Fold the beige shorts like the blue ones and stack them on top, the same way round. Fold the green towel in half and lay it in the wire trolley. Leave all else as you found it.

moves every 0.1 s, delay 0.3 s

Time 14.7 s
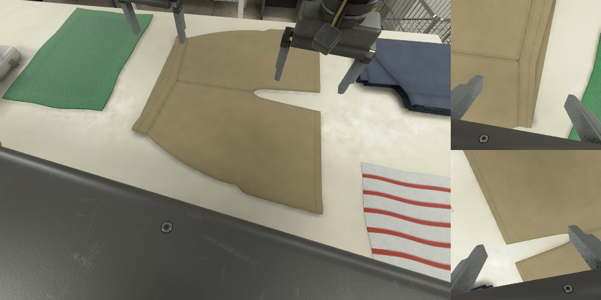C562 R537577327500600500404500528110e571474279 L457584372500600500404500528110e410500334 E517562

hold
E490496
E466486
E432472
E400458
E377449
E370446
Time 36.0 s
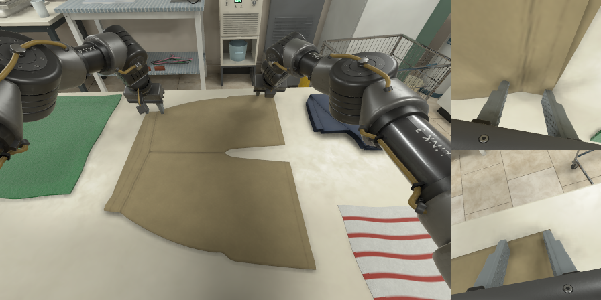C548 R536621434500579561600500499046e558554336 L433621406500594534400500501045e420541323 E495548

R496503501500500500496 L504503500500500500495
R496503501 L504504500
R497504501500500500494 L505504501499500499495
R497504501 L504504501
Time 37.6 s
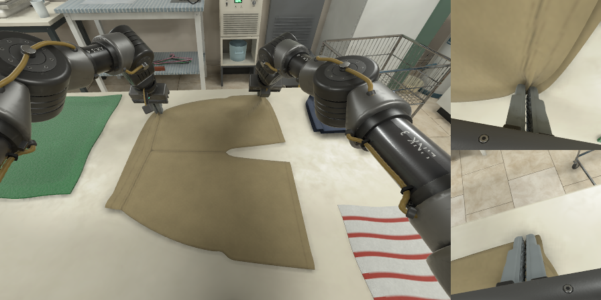C548 R532621435501579561600500499004e551555335 L437621406500594535400500501004e423542323 E495548

hold
hold
L501505501
hold
L501504501
hold
hold
L501505501
hold
hold
L501504501
hold
L501505501
hold
hold
L501504501
hold
L501505501
hold
hold
L501504501
hold
L501505501
hold
hold
L501504501
hold
L501505501
hold
hold
L501504501
hold
L501505501
hold
hold
L501504501
R499505501
L501505501
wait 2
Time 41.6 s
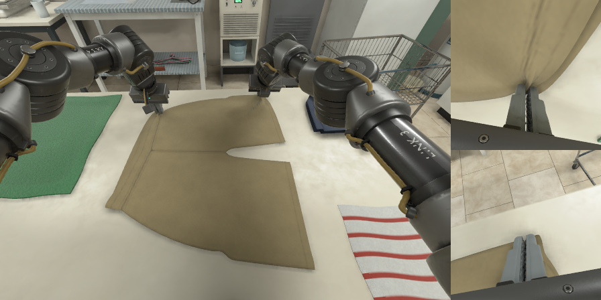C548 R532621435501579561600500499004e551555335 L437621406500594535400500501004e423542323 E495548

hold
L501504501
hold
L501505501
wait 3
L501504501
hold
hold
R499501499 L501502501
R499497498499499500500 L502499501
R499492498 L502496501
R499486498 L501491500
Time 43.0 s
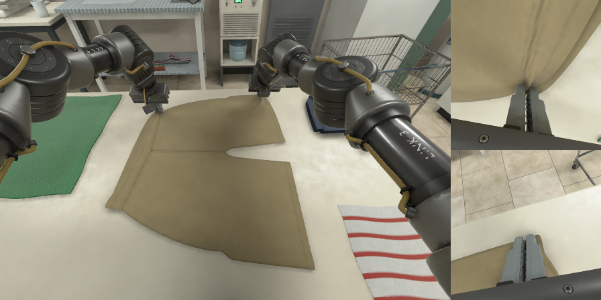C548 R532621435501579561600500499004e551555335 L437621406500594534400500501004e423542323 E495548

R500480498 L500487498501500500500
R501477497501500500500 L500484497
R500475494 L500482496502500500500
R500473493501500500500 L500481495
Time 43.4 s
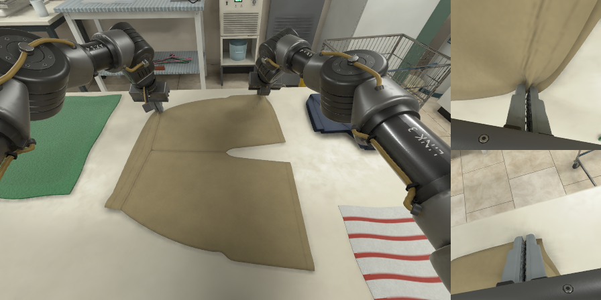C548 R531618433501580560600500500004e554552335 L438620406500594534400500501004e423541322 E495548

R500471490 L500480493502500499500
R500470488501500500500 L500479491
R500469486 L499479489501500500500
R500470483501500500500 L500480487501500500500
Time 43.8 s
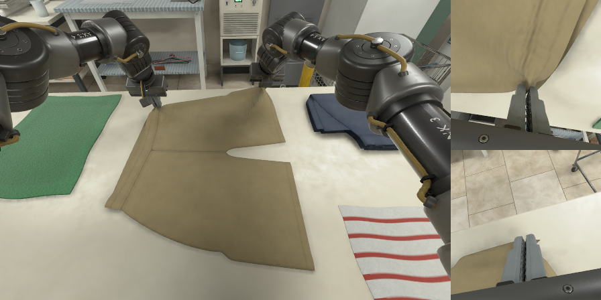C548 R531607431501579561600500500004e561543335 L438612404500593536400500501004e417533320 E495548

R500472481501500500500 L500481486502500500500
R500473479501500500500 L500482484e483481490
R500473478501500500500 L499482483501500500500
R500474476501500500500 L500483482501500500500
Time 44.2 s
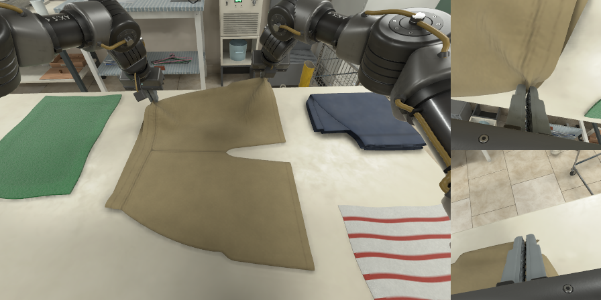C548 R531594425501578562600500499004e569534333 L438604399501592538400500501004e410527317 E495548

R500475474 L500484481501500500500
R500477473501500500500 L499485480501500500500
R499477471501500500500e515479490 L499486478502500500500
R500478469501500500500e512473488 L499487477
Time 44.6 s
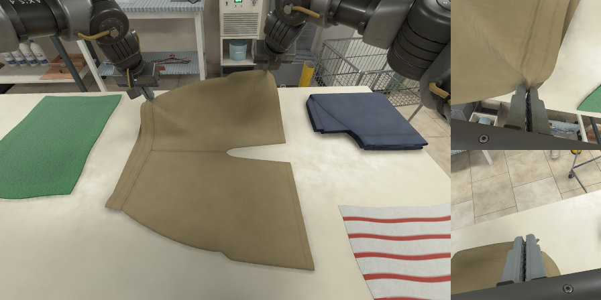C548 R531584415500577564600500500004e577527331 L438596393501592540400500501004e404520313 E495548

R500480467e510467485 L500487475501500500500
R500482466501500500500e508465483 L500488475501500500500
R500483465e506465482 L500490475501500500500
R500484464e504465480 L499492474501500500500
